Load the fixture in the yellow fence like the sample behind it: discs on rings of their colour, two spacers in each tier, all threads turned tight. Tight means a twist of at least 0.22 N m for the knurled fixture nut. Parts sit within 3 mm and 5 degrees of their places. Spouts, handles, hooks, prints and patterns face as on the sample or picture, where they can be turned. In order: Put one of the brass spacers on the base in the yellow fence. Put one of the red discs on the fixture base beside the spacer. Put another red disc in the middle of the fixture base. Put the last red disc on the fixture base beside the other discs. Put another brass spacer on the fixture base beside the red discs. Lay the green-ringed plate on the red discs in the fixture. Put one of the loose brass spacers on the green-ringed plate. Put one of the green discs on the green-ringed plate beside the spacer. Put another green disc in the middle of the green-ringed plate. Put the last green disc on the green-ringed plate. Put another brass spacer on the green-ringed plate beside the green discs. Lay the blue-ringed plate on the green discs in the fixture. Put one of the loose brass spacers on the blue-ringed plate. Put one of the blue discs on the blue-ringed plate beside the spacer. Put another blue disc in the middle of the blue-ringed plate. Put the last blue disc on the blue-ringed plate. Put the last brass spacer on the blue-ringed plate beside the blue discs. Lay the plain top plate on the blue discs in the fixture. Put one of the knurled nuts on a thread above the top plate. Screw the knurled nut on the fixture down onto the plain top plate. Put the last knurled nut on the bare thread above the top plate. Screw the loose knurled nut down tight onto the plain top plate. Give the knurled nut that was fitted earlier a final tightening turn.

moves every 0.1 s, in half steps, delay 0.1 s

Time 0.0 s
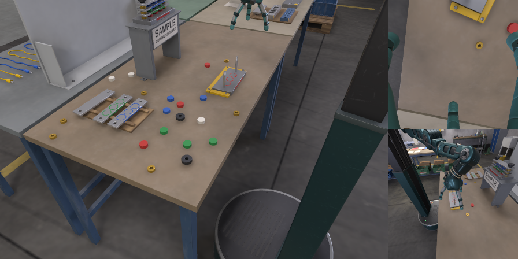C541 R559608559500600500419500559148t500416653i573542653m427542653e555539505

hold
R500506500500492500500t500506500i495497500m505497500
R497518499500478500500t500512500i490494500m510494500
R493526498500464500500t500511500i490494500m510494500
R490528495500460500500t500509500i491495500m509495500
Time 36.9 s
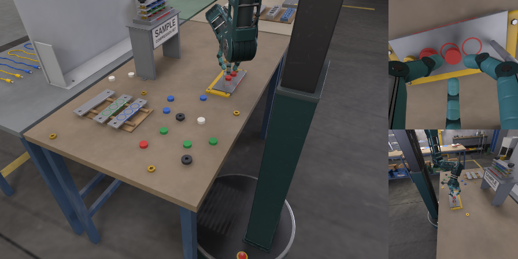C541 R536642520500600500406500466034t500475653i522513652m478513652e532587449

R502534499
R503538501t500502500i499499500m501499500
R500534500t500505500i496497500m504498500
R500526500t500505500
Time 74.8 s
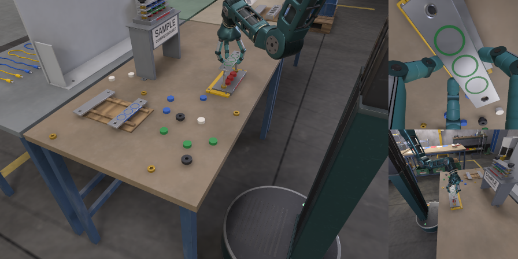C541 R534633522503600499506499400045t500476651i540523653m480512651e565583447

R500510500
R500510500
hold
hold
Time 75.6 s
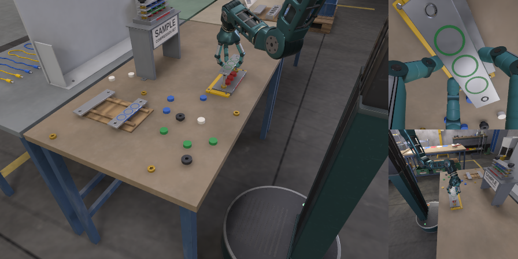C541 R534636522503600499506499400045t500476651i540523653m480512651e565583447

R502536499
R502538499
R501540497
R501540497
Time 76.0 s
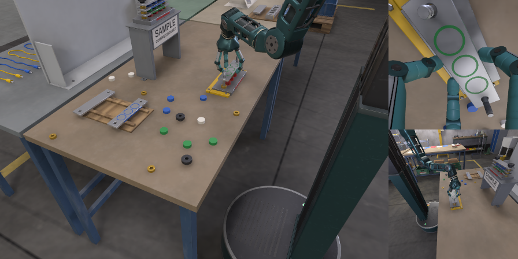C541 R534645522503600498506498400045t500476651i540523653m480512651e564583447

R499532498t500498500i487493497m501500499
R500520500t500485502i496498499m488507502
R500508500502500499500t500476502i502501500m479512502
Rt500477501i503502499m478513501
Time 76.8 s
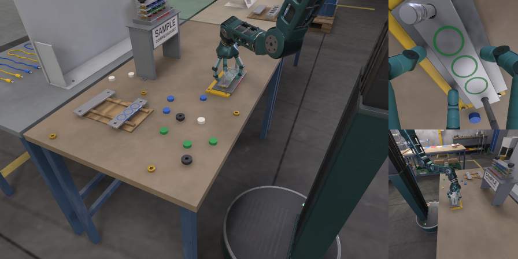C541 R534651522504600499506499400083t500451652i543525652m457525652e564583448

R502458499503500507500t500503500i497499500m502499500
R501434497t500508500i492496500m507496500
R501422497t500512500i490494500m510494500
R501430491498502501500t500512500i490494500m510494500
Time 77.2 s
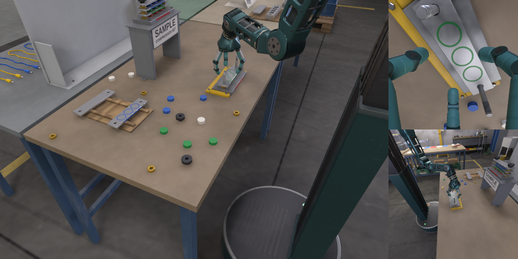C541 R534641522500600501506501400074t500456653i539522653m460523653e566583446

R501450478498506501500t500512500i489494500m511494500
R502470448500516500500t500512500i489494500m511494500
R504482419500524500500t500507500i490494500m511494500
R507488399500528500500t500506500i495497500m505497500
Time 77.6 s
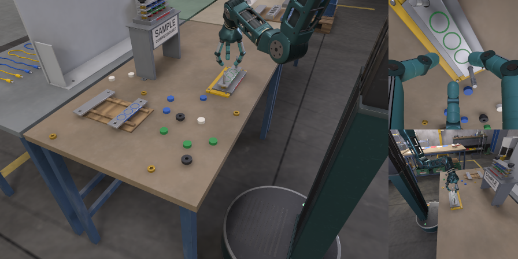C541 R534631515500600501498501400044t500471653i526515653m473516653e567584442

R507492393497530499500t500501500i499499500
R506498391497532499500t500506499i495497498m505497498
R506500391498532501500t500502500i498499500m502499500
R506502391500532500500t500504498i495497498m505497498
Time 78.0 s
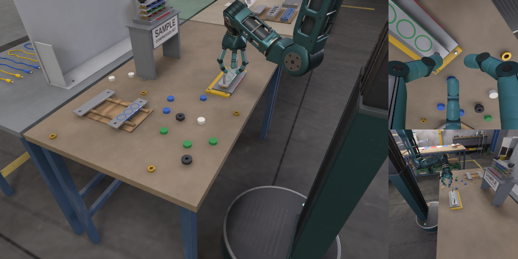C541 R536630493500600501477501403032t500476652i521512652m478512652e573586429

R506504391497532499500t500499501i501500501m500500501
R506508391497532499500t500499500
R505514398498530501500t500498501
R504522419498524501500
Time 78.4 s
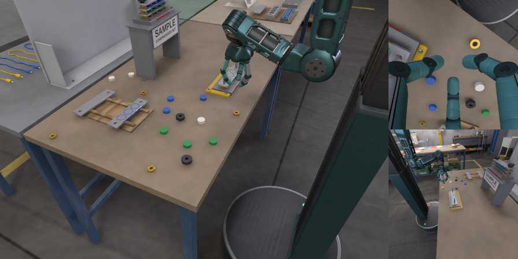C541 R537631470500600501455501411031t500476652i521512653m479512653e583586421

R503530445497516499500
R502550471497508499500
R501566491
R500564500
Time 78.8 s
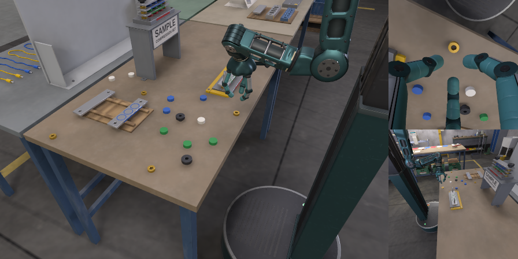C541 R538639461500600501447501416032t500476653i521512653m479512653e589586420

R498550501
R499528498
hold
R500500500
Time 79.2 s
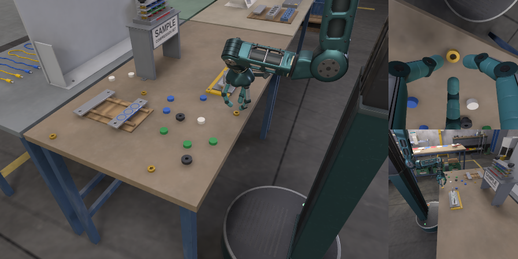C541 R538647461500600500447500415032t500476653i521512653m479512653e589586420

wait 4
R498500501
hold
hold
hold
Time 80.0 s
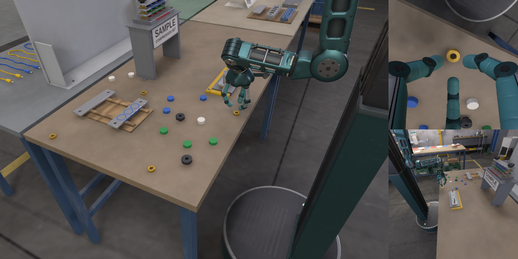C541 R537647461500600500447500415032t500476653i521512653m479512653e589586420

R503512501
R504524500
R504534500
R502538499t500503500i497498500m503498500
R500532500t500505500i495497500m505497500
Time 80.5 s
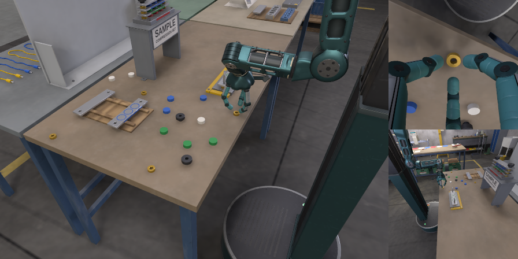C541 R538651461500600500447500415032t500476653i521512653m479512653e589586420

R500522500t500505500
R500512500t500505500i495497500m505497500
Rt500505500i495497500m505497500
Rt500501500i498499499m502499499
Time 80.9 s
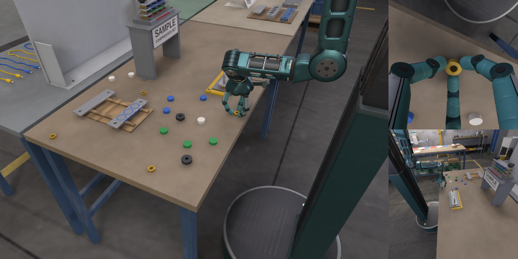C541 R538656461500600500447500415022t500481653i517510653m483510653e588586420

Rt500504498i494496497m506497497
R500500500t500506497i492495495m508495495
R500482500
R500462504
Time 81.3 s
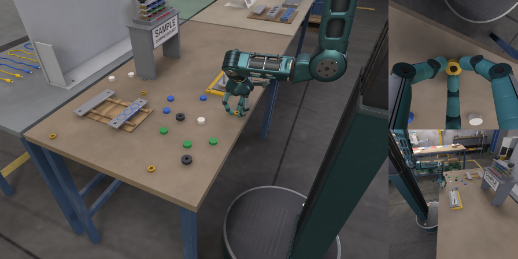C541 R538656461500600500447500415020t500482653i516509653m484509653e588586420

R503444526
R506438551500502500500
R507440576
R509446593500502500500
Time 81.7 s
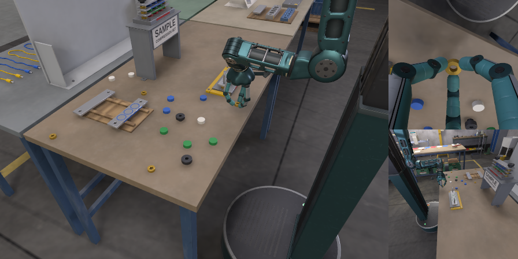C541 R539646466500600500446500416019t500482653i516509652m484509653e587586420

R511452603500504500500
R509456605
R510460607502502499500
R512464607501502497500
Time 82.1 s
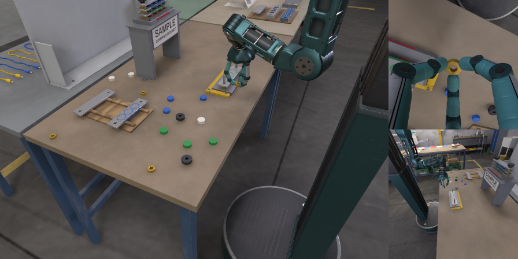C541 R540636486499600499444499417019t500482653i516509652m484509653e577587425

R512468607502504499500
R510470607502504499500
R511472609
R511474609502502499500
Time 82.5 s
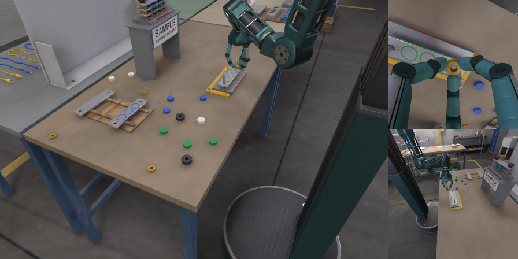C541 R543629508500600499443499418019t500482653i516509652m484509653e568585439

R512478607502504499500
R511482598
R508492578
R505500554
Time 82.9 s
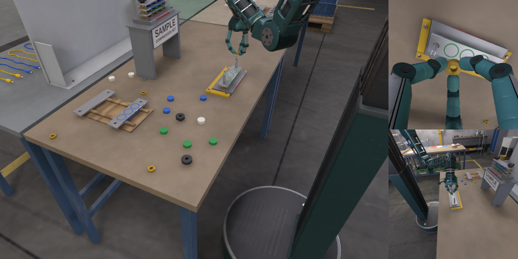C541 R545625530500600500441500419019t500482653i516509652m484509653e562579457

R503504525
hold
hold
hold
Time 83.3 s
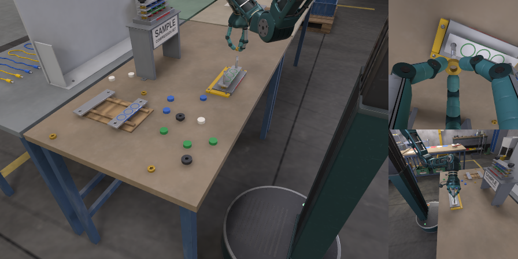C541 R546625537500600500441500419019t500482653i516509652m484509653e561576462

R498518501500502500500
R498536501
R498540501
R499532498
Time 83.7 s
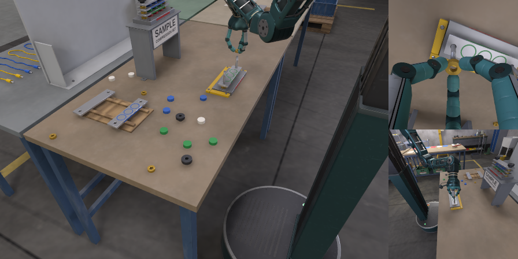C541 R546629537500600500440500420019t500482653i516509652m484509653e561576462

R499528498
R500532500
R500546500
R500560500t500504498i495497498m505497498
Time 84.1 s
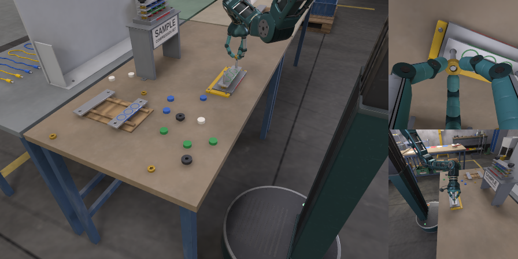C541 R546635537500600500440500420019t500482653i516509652m485509652e561577462

R500556500t500501499i498499499m502499499
R500538500t500499500i501500500m499500500
R500518500t500499500i501501500m499501500
Rt500498500i501501500m498501500
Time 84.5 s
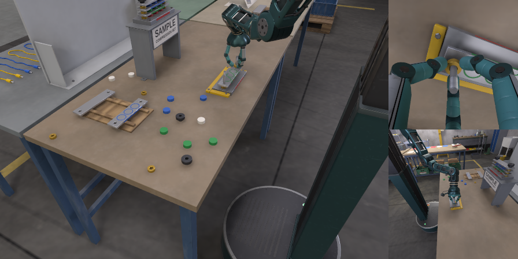C541 R546646537500600500440500420021t500481653i517510653m484509653e560576463

Rt500497500i502501500
Rt500495500i504502500m496502500
hold
hold
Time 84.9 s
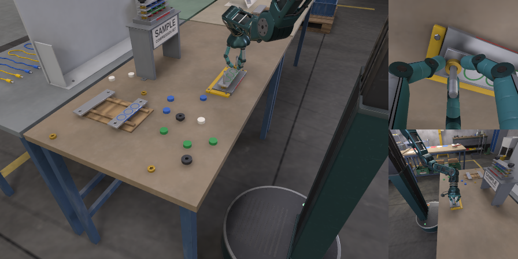C541 R546647537500600500440500420027t500478653i519511653m482511653e560576463

R500480500
R500456500
R500432500
R499422496t500498500i502501500m498501500
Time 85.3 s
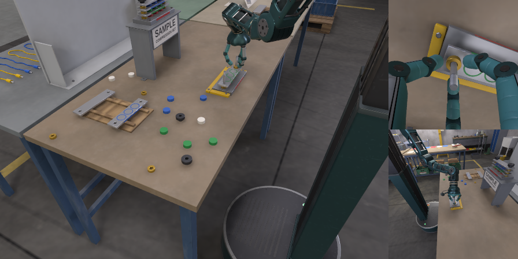C541 R546643537500600500440500420032t500475653i521512653m479512653e561576462

R496436482500496500500
R490458463500492500500
R481480432498488501500
R473490410498486501500
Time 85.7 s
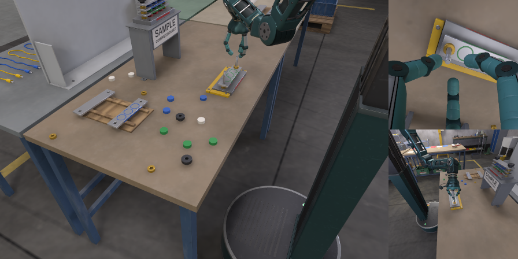C541 R545630534500600501442501418036t500474653i523513653m477513653e562578459

R469496394499484498500
R470498392499482498500
R470502390498482501500
R470504392498482501500
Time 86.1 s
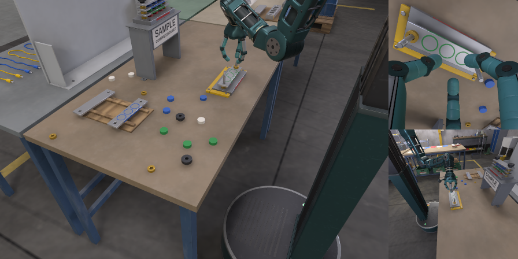C541 R539628513501600501452501412036t500474653i523513653m477513653e565584443

R468506392498482501500
R468506392498482501500
R468508392498482501500
R468510392498482501500
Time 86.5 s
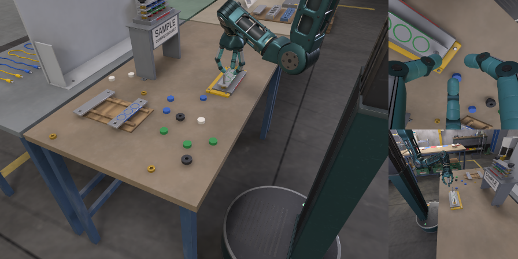C541 R533629491500600501464501407036t500474653i523513653m477513653e572586429

R468510390498482501500
R468512392498482501500
R468514392498482501500
R468516392498482501500
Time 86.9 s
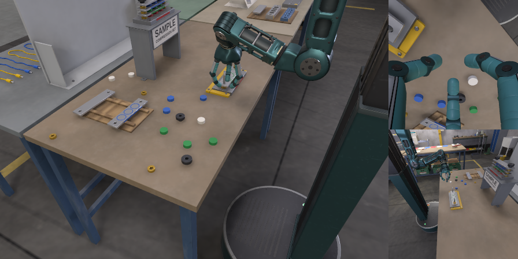C541 R526631469500600501476501403036t500474653i523513653m477513653e580586423

R468518392498484501500
R468522392498484501500
R467526393498482501500
R467530393498482501500
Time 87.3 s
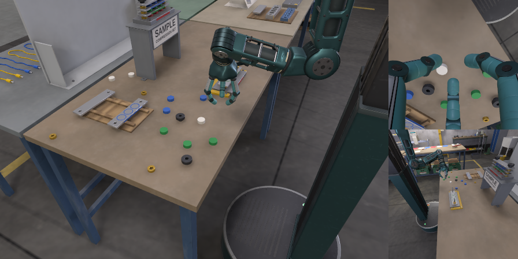C541 R520634446500600501488501401036t500474653i523513653m477513653e583586425

R469538399497484499500
R473544410497486499500
R479544437496490501500
R487540464496494501500
